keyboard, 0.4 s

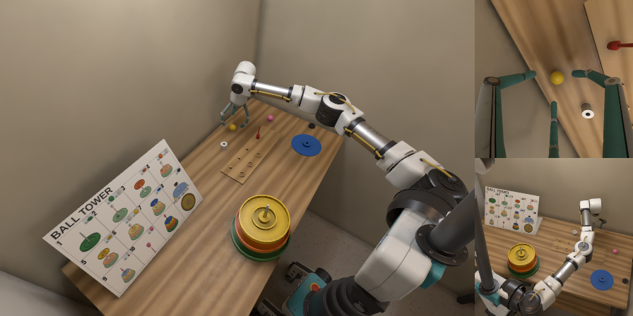R 19 797 925, -13 98 14, 0 14 -99, 87, tips 0 -50 200, 44 25 199, -43 25 200. Base. Camera 862, 4 76 65, 100 -5 0

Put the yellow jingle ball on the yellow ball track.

> f25 s1 x26 thumb 0 6 0 index -5 -4 0 middle 6 -4 0
